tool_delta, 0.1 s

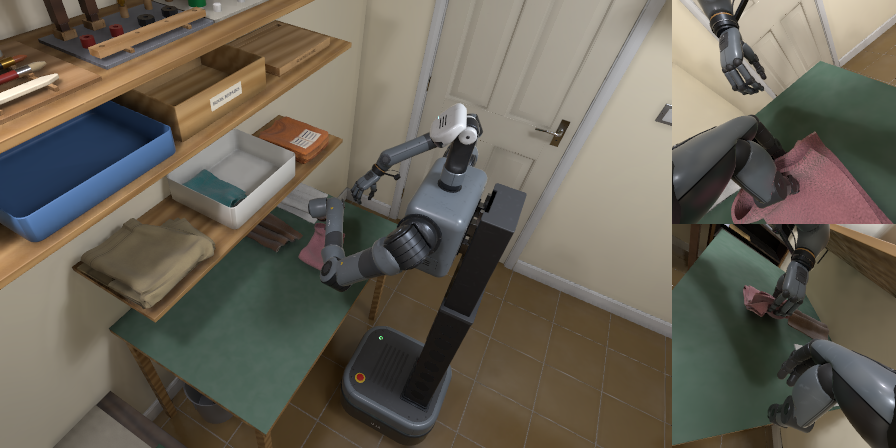R 213 1269 1431, -1 100 1, -90 0 -44, 36, tips 17 20 124, 26 73 124, 6 73 124, -15 73 121. L 66 1296 1240, -4 100 -7, -50 -8 -86, 7, tips 17 -23 124, 23 -46 123, 6 -46 124, -13 -48 121. Base. Camera 1365, 5 71 70, 100 -7 0

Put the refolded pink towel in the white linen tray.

R500500500500500500501t500500500i500500500m500500500r500500500 L499503495500500500493t504463486i499517491m500508496r500500501 B500500500
